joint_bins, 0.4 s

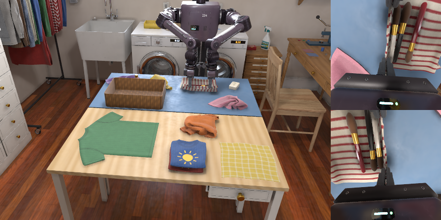R joints 97 7 -118 67 -67 17 62, 564 -46 53, 0 1 -100, 100 0 0, 2. L joints 96 14 -114 70 -71 12 57, 563 90 52, 0 1 -100, -100 -1 0, 2. Torso joints 704. Base. Camera 2268 -43 870, -85 -8 -51, -10 99 0

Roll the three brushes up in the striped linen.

134 139 134 155 127 114 142 8 133 140 134 156 127 116 142 8 128 128 128 128
